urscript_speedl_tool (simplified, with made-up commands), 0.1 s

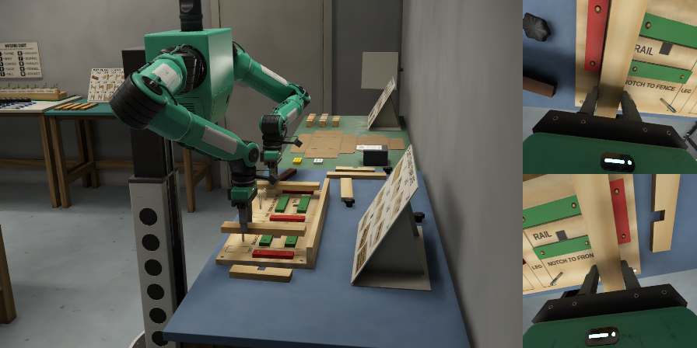R -63 590 1486, 1 100 0, -22 0 -97, 41. L 23 614 1953, -1 100 -8, -18 -8 -98, 42. Base. Camera 681, -1 29 96, 100 3 0

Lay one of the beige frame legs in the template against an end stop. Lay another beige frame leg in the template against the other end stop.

right: speedl(in_tool([-0.007, 0.006, 0.055, 0.00, 0.00, 0.00]), a=5)
right: rq_move(191)
left: speedl(in_tool([0.004, -0.001, 0.001, 0.00, 0.00, 0.00]), a=5)
left: rq_move(191)
set_base([0.000, 0.000, 0.00])
